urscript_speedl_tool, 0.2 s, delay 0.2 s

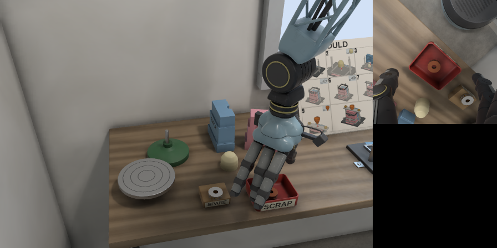R 202 558 648, 0 100 0, -66 0 -75, 152, tips 0 -88 178, 30 124 157, 0 89 178, -30 125 157. Camera 639, -1 53 85, 100 2 0

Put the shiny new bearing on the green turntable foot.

speedl(in_tool([-0.018, 0.021, -0.003, 0.00, 0.00, 0.00]), a=5)
rq_move(8)
set_thumb([0.000, 0.036, -0.004])
set_index([0.000, 0.000, 0.000])
set_middle([0.000, -0.038, 0.001])
set_ring([0.000, 0.000, 0.000])
